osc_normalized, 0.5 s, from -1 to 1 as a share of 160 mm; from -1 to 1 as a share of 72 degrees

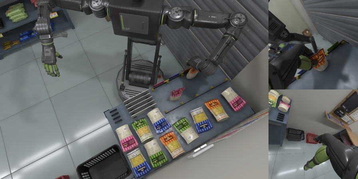R 401 -379 245, -1 1 -100, 98 19 -1, 96, tips 15 -12 123, 21 106 124, 4 106 125, -13 107 122, -28 104 102. L 179 404 114, -7 8 -99, 86 51 -2, 4, tips 17 -37 125, 21 -56 126, 4 -55 125, -13 -78 122, -27 -79 109. Base. Camera 826 202 1170, -37 -12 -92, -22 97 -4

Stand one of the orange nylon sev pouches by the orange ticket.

[0.000, 0.000, 0.000, 0.000, 0.000, 0.000, -1.00, 0.000, 0.000, 0.000, 0.000, 0.000, 0.000, 0.000, 0.000, 0.000, 0.000, 0.000, 0.000, 0.000, 0.000, 0.000, -0.005, -0.002, -0.025, 0.007, 0.005, -0.006, 0.58, -0.014, 0.090, -0.006, -0.006, -0.088, 0.002, -0.001, -0.081, 0.001, 0.000, 0.055, 0.000, 0.000, 0.060, 0.005, 0.000, 0.000, 0.000]
